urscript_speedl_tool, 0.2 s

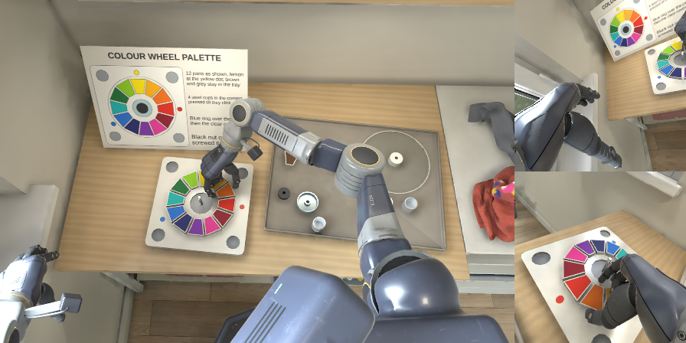R -93 1046 422, 14 94 -31, -91 0 -41, 33, tips 15 13 124, 15 78 126, 6 45 65, -10 43 58, -22 41 52. L -378 796 130, 0 100 0, 33 0 -94, 96, tips 15 12 123, 21 -106 124, 4 -106 125, -13 -107 122, -28 -104 102. Base. Camera 1847, 0 91 41, 100 0 0

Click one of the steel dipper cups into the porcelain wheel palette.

speedl(in_tool([0.042, -0.004, -0.111, 0.00, 0.00, 0.00]), a=5) # right
rq_move(162) # right
set_thumb([-0.001, 0.009, 0.000]) # right
set_index([0.000, 0.000, 0.000]) # right
set_middle([0.000, -0.001, 0.027]) # right
set_ring([0.000, -0.005, 0.007]) # right
set_little([0.000, -0.010, 0.017]) # right
speedl(in_tool([0.000, 0.000, 0.000, 0.00, 0.00, 0.00]), a=5) # left
rq_move(0) # left
set_thumb([0.000, 0.000, 0.000]) # left
set_index([0.000, 0.000, 0.000]) # left
set_middle([0.000, 0.000, 0.000]) # left
set_ring([0.000, 0.000, 0.000]) # left
set_little([0.000, 0.000, 0.000]) # left
set_base([0.000, 0.000, 0.00])
